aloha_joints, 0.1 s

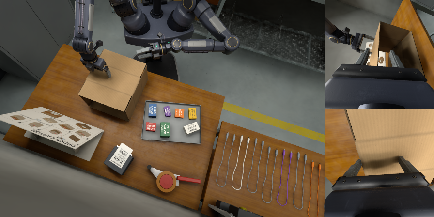R joints 5 18 -22 101 -9 54 9, 416 -384 1010, 4 7 -100, 50 86 8, 110. L joints 34 91 60 127 2 -12 -9, 321 -154 1001, 8 -99 -12, -18 11 -98, 60. Torso joints 563. Base. Camera 978 -177 1937, -31 11 -94, 15 99 6
[0.589, 1.585, 1.047, 2.222, 0.042, -0.216, -0.155, 0.55, 0.084, 0.310, -0.386, 1.760, -0.151, 0.936, 0.150, 1.00, 0.563, 0.000, 0.000, 0.000]

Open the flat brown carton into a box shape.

[0.558, 1.592, 1.053, 2.178, 0.049, -0.203, -0.149, 0.55, 0.093, 0.312, -0.383, 1.762, -0.139, 0.931, 0.137, 1.00, 0.563, 0.000, 0.000, 0.000]
